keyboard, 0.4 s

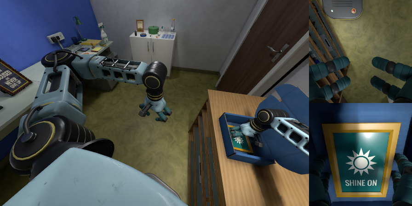R 486 581 236, 0 100 1, -97 0 24, 112, tips 19 -68 130, 19 68 130, -19 68 130, -19 -68 130. L 2 407 270, 0 100 1, -83 -1 56, 32, tips 19 24 109, 19 -24 109, -19 -24 109, -19 24 109. Base. Camera 1418, 0 76 65, 100 0 0

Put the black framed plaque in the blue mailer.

R> r46 s1
